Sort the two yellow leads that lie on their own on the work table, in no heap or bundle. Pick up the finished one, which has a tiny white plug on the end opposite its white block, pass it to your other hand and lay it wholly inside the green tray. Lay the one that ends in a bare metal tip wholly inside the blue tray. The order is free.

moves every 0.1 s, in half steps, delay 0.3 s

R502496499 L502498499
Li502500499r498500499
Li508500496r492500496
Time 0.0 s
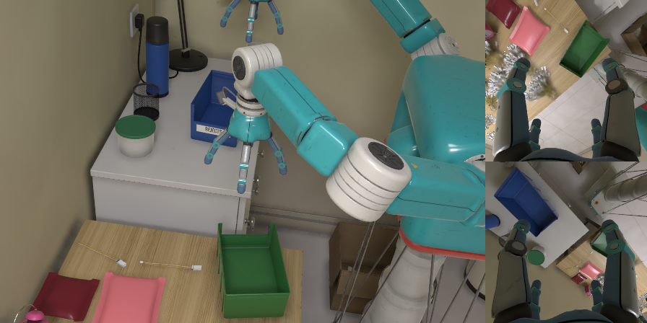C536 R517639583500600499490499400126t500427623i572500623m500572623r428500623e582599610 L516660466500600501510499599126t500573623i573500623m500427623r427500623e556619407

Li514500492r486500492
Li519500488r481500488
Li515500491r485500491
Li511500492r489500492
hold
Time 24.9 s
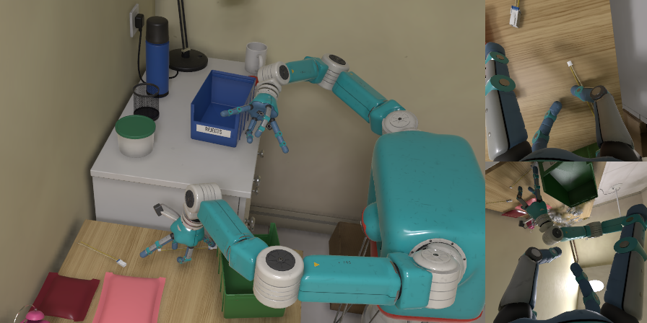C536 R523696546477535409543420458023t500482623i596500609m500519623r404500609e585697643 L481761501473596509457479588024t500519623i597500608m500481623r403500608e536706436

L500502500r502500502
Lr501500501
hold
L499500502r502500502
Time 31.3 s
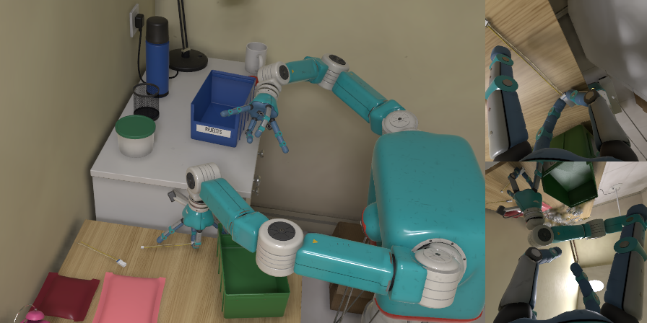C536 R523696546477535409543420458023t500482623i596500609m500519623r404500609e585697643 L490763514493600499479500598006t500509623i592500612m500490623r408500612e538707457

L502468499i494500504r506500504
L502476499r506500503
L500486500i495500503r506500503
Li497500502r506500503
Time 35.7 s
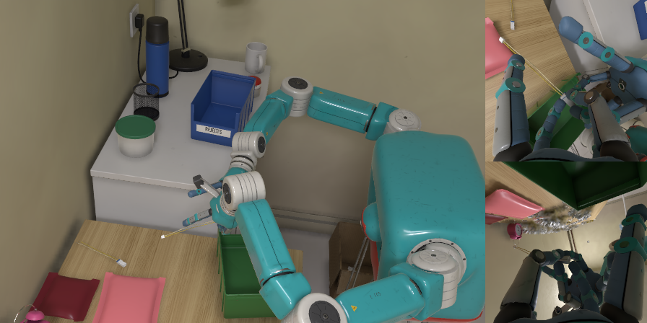C536 R508718491476534409544420458013t500487623i596500609m500514624r404500609e554698603 L506717487481584551477446581006t500509623i579500620m500490623r425500622e549696400

Rt500504498m500495497
Rt500507495i498500502m500490493r502500502
Rt500510494i495500504m500486491r505500504
Ri493500505r507500505
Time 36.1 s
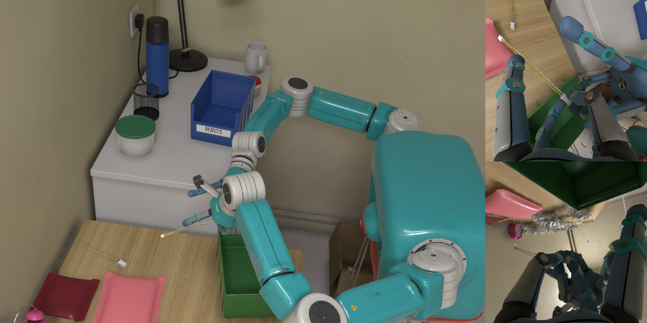C536 R508718491476534409544420458006t500491624i596500609m500510625r404500609e554698603 L506717487481584551477446581006t500509623i579500620m500490623r425500622e549696400

Ri494500505r506500505
Ri495500504r505500504
Ri494500504r506500504
hold
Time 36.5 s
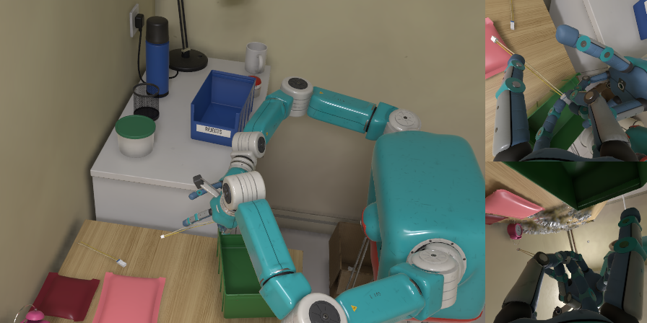C536 R508718491476534409544420458004t500491623i591500613m500509623r409500613e554698603 L506717487481584551477446581006t500509623i579500620m500490623r425500622e549696400

Ri495500503r505500503 Lt500493496i499500500m500509495
Ri494500503r506500503 Lt500498499m500503499
Lt500501500i501500500m500499500
Ri495500503r505500503 Lt500502500i501500500m500498500
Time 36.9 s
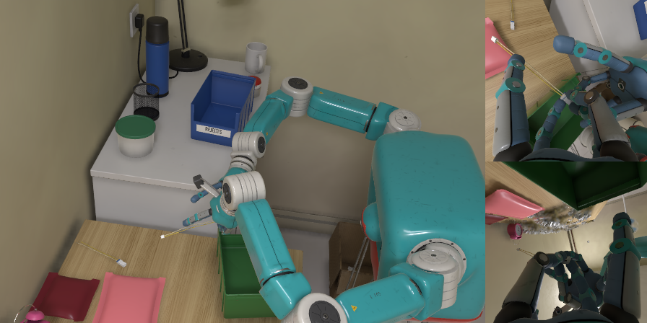C536 R508718491476534409544420458004t500491623i584500617m500509623r416500617e554698603 L506717487481584551477446581006t500509623i579500621m500490623r425500622e549696400

Ri495500502r505500502 Lt500503500m500497500
Lt500504500m500496500
Lt500505500i508500495m500495500r490500494
Li512500492r488500494
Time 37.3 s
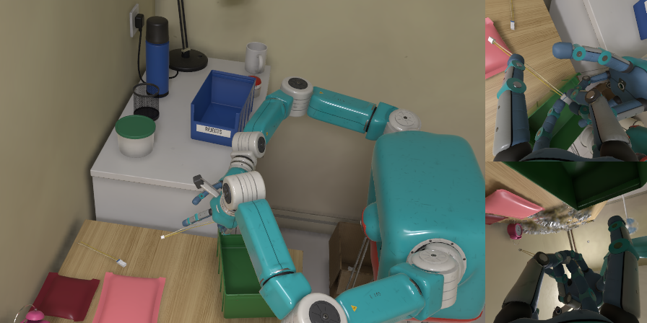C536 R508718491476534409544420458004t500491623i579500620m500509623r421500620e554698603 L506717487481584551477446581010t500511623i580500620m500489623r425500622e549696400

Li512500492r488500493
Li510500492r489500492
L502496499r492500493
L503490495r491500492
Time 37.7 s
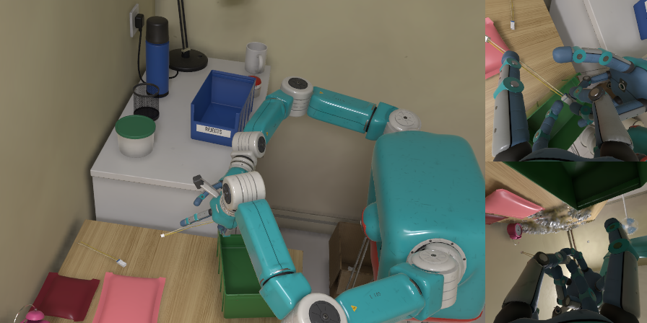C536 R508718491476534409544420459004t500491623i575500622m500509623r425500622e554698603 L506717487481584551477446581018t500516623i585500617m500485623r418500619e549696400

Rm500488494 L503480489i502500498
L503466481i502500498
L498456471501498502500i504500496r494500495
L482458466501492502500
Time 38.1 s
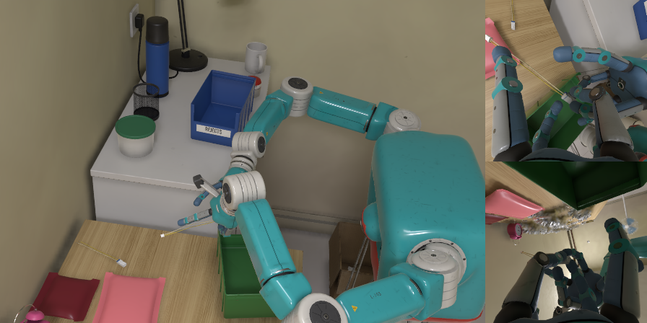C536 R508718491476534409544420458004t500491623i575500622m500509623r425500621e554698603 L506716486481584551477446581020t500517623i592500612m500483623r410500614e549695399

L462466467501486504500r497500497
L436492478502476508500
L418518490503466510500
L409532494503464510500
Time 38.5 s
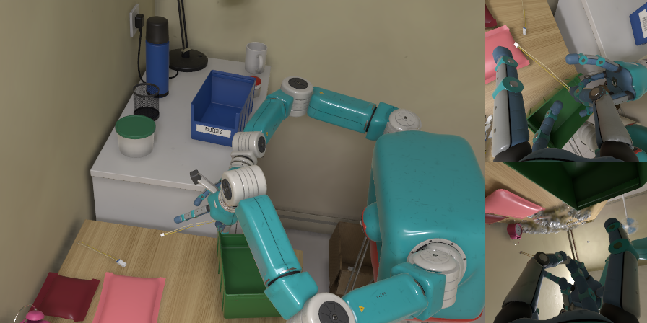C536 R508718491476534409544420458004t500491623i575500622m500509623r425500621e554698603 L503708480478583550474445580020t500517623i592500612m500483623r404500609e551692397

L409534494503464512500t500502500m500498500
L410534496503462512500
L410530496503462512500
R504498501502498501500 L412528497501466512500
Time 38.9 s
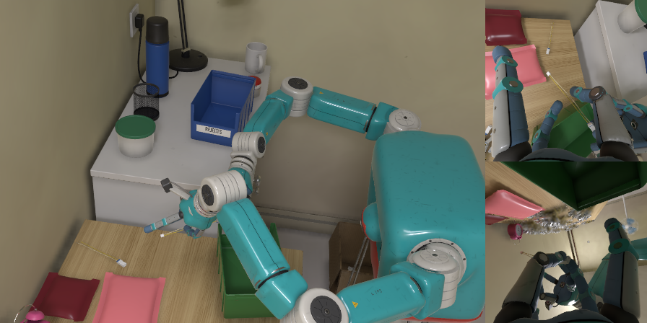C536 R508718491476534409544420458004t500491623i575500621m500508623r425500621e554698603 L484712477461581545460441570020t500517623i592500612m500483623r403500608e549693400

R508498500509492504500 L418528498501468512500
R515496500519486507500 L431522496503472510500
R520496498525480510500t500510494 L445516497502478508500
R525496499532474512500 L466510497502484506500
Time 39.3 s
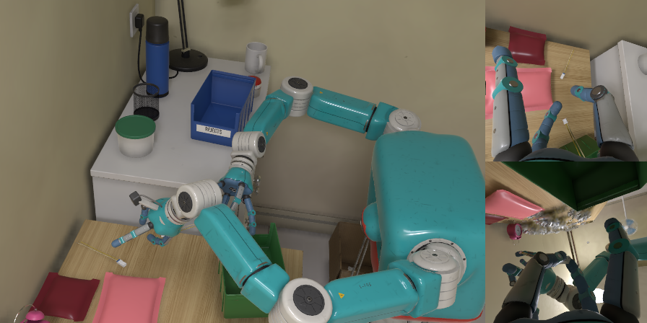C536 R508718491477535409544421458004t500491623i575500621m500508623r425500621e554698603 L466718476446577535448437558024t500519623i592500612m500482623r404500608e544697408

R529498500537470513500 L481506499501492504500
R531498498537470515500 L492500500499496502500
R529498498537470515500
R529498498539470514500 L502496499500500500500
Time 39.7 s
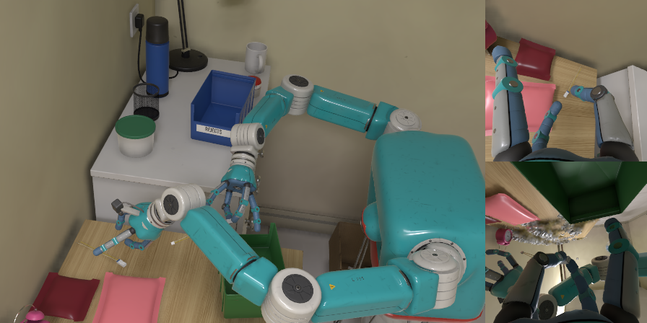C536 R512718491487550415555432452004t500491623i575500621m500509623r425500621e554695600 L453723476437573526443433547024t500519623i592500612m500482623r404500608e541699416

R529498498539470514500
R530498496539470514500
R531498498539470514500 L502496501
R529498498537470515500
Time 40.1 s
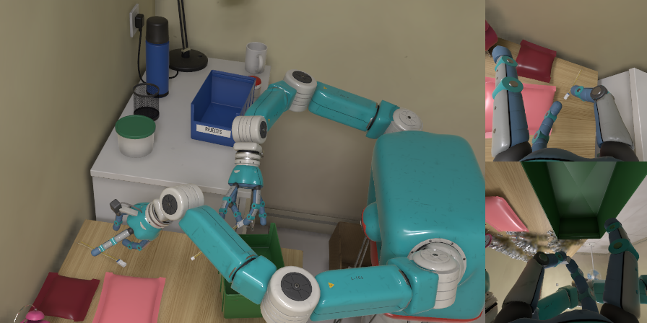C536 R519719491500575434575456450004t500491623i576500621m500509623r425500621e553687591 L452724476436573525442433546024t500519623i592500612m500482623r404500608e540699417

R526498497535472513500
R524498497530478510500
R520498498525482508500
R515498500516486506500
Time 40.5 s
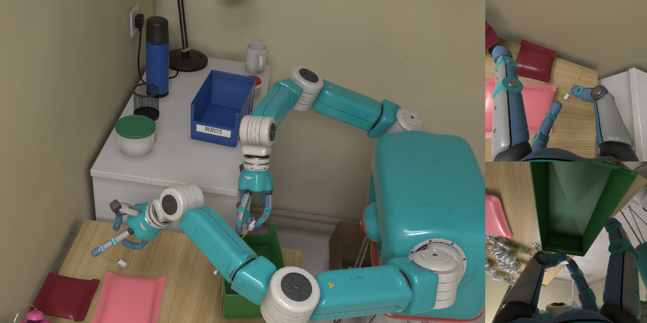C536 R526719491504591459589478460003t500491623i576500621m500509623r425500621e554678579 L452724476436573525442433546024t500519623i592500612m500482623r404500608e540699417

R508498498509492504500 L502496499
R504498499
R504496499
hold
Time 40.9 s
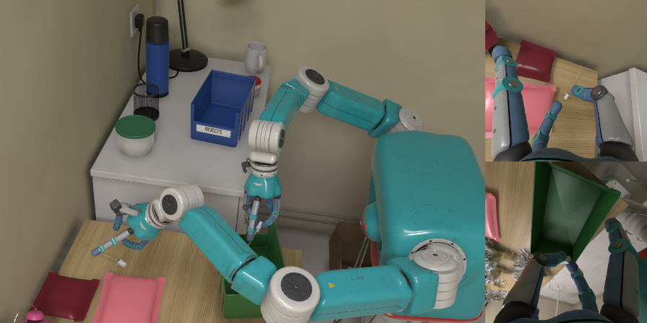C536 R529720491504596474594488468003t500491623i576500621m500509623r424500621e556674570 L452724476436573525442433546024t500519623i592500612m500482623r404500608e540699417

hold
R502506499502500499500
R502518499504498499500
R502536499505498495500
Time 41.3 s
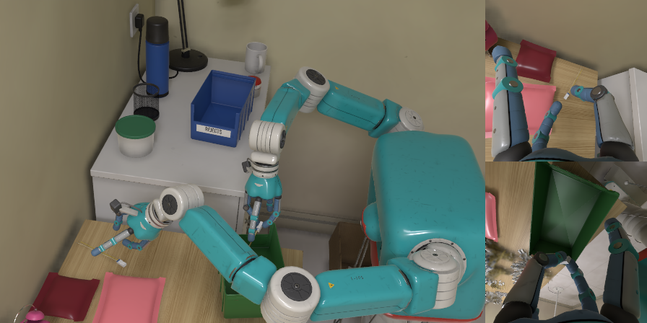C536 R529720491504597476594489469003t500491623i576500621m500509623r424500621e556674569 L452723476436573525442433546024t500519623i592500612m500482623r404500608e540699417

R502550501506498492500
R504562501509496493500
R504568499509496495500
R504572499507498496500
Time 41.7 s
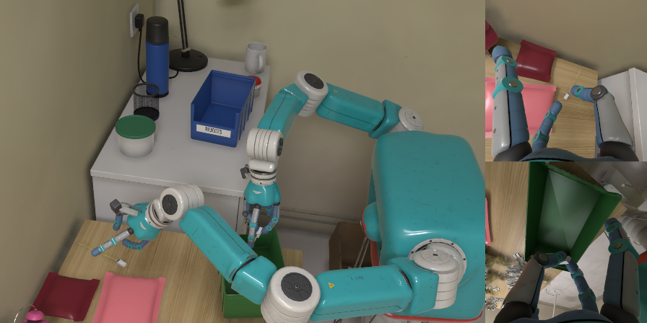C536 R530726491507597479594487470003t500491623i576500621m500509623r424500621e556676568 L452723476436573525442433546024t500519623i592500612m500482623r404500608e540699417

R502570499506500498500
R502564499506500498500
R502560499506500500500
R502552499506500500500
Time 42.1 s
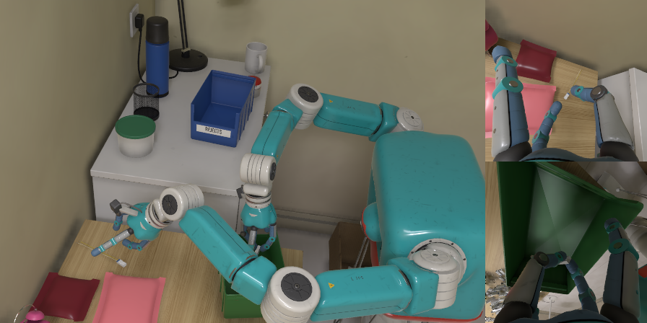C536 R530742491511598485594485471003t500491623i575500621m500509623r424500621e554684565 L452724476436573525442433546024t500519623i592500612m500482623r404500608e540699417

R502542499504500499500
R502532499504500499500
R502526499
R502516499
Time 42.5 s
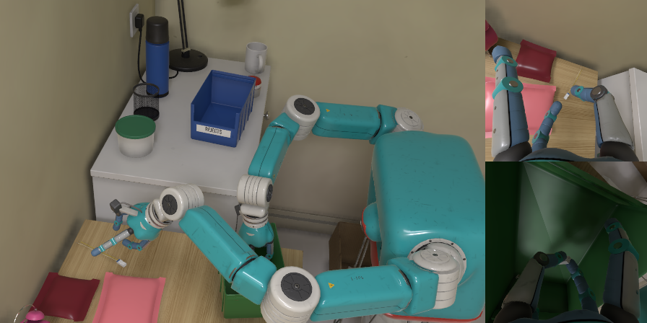C536 R530754491512599489594485470003t500491623i576500621m500509623r424500621e553691562 L452723476436573525442433546024t500519623i592500612m500482623r404500608e540699417

R502508499
hold
hold
hold
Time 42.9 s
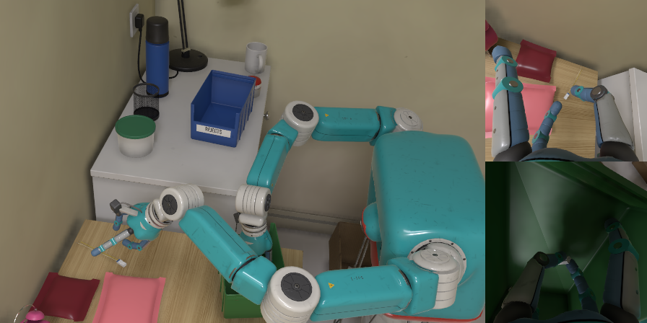C536 R530760491512599491594485470003t500491623i576500621m500509623r424500621e553694560 L452724476436573525442433546024t500519623i592500612m500482623r404500608e540699417

Rt500505498m500494497
Rt500499500m500499500
Rt500498500m500501500
Rt500497500m500503500
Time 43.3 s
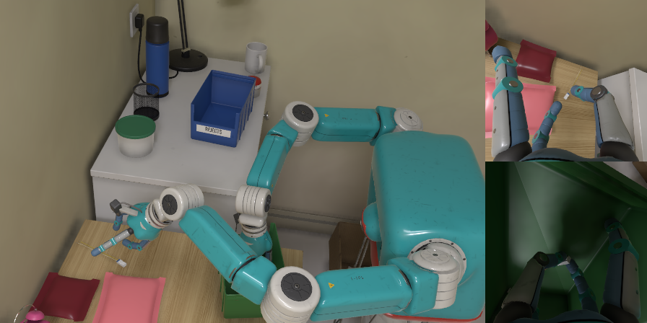C536 R530761491512599491594485470004t500492623i576500621m500509623r424500621e553695560 L452724476436573525442433546024t500519623i592500612m500482623r404500608e540699417

Rt500497499m500504499
Rt500494500i506500497m500507500r494500497
Rt500495500i511500494r489500494
Ri515500491m500504500r485500491
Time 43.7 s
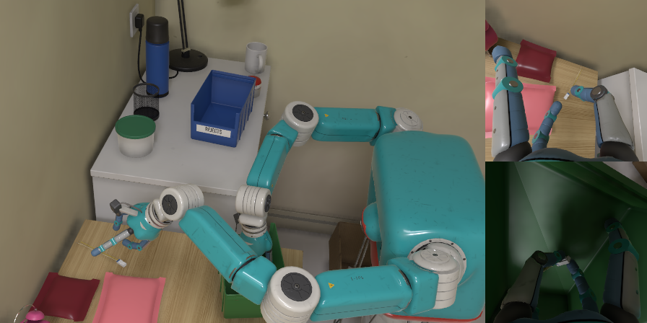C536 R530761491512599491594485470008t500489623i576500621m500511624r424500621e553695560 L452724476436573525442433546024t500519623i592500612m500482623r404500608e540699417

hold
Ri508500494r492500494
R502494499i506500496r494500496
R501486498
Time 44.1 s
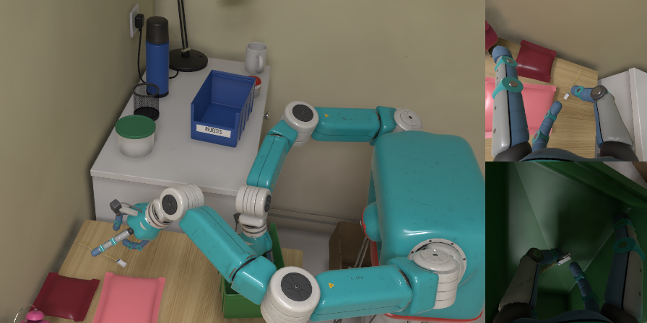C536 R530761491512599491594485470019t500484623i587500615m500517623r413500615e553695560 L452724476436573525442433546024t500519623i592500612m500482623r404500608e540699417

R502470493496500501500i504500497r496500497
R503454487494500502500
R501436483492500502500
R502418479488500503500
